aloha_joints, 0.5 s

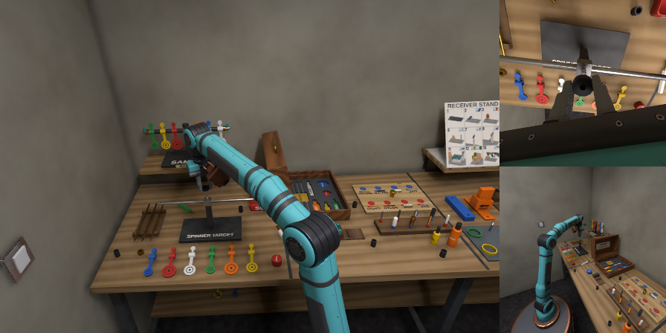R joints -8 12 71 0 97 -162, 767 103 235, 0 0 -100, -16 -99 0, 28. Base. Camera -215 454 939, 74 -42 -52, -51 -86 -4
[-0.145, 0.215, 1.234, -0.001, 1.687, -2.835, 0.25, 0.000, 0.000, 0.000]

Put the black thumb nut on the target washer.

[-0.143, 0.214, 1.236, -0.001, 1.687, -2.837, 0.00, 0.000, 0.000, 0.000]
